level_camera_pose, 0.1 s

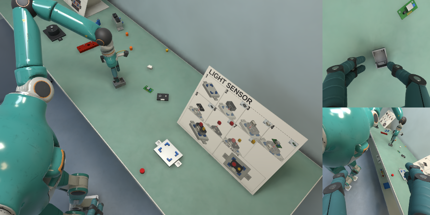R -224 698 127, -19 51 84, 83 -37 41, 126, tips 0 -75 146, 12 74 147, -12 74 147. L -214 895 819, 8 100 4, 21 2 -98, 49, tips 0 33 146, 12 -33 147, -12 -33 147. Base. Camera 956, 0 82 57, 100 0 0
R444675282481551584583463541126t500500500i500500500m500500500 L447724455508600504521502402049t500500500i500500500m500500500 B500500500

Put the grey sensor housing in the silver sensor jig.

L448726453501600500540500408049i500501500m500501500
